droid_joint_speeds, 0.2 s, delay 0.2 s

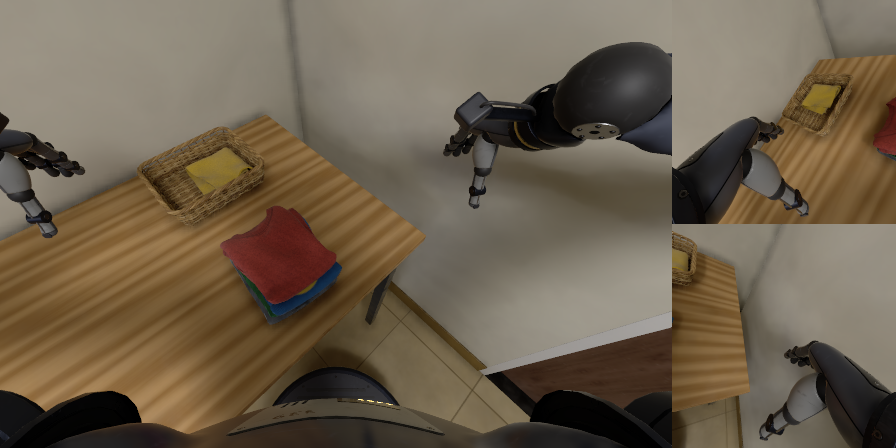R joints 113 65 -98 134 71 -77 69, 448 -210 262, 0 0 -100, 100 6 0, 96, tips 15 -12 123, 21 106 124, 4 106 126, -12 107 122, -28 105 102. L joints 129 99 -102 136 75 -89 49, 381 398 284, 0 1 -100, -97 -26 0, 96, tips 15 12 123, 22 -105 124, 4 -107 126, -12 -106 121, -29 -105 102. Torso joints 682. Base. Head 0 55. Camera 122 0 582, 57 0 -82, 0 -100 0

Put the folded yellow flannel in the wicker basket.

done
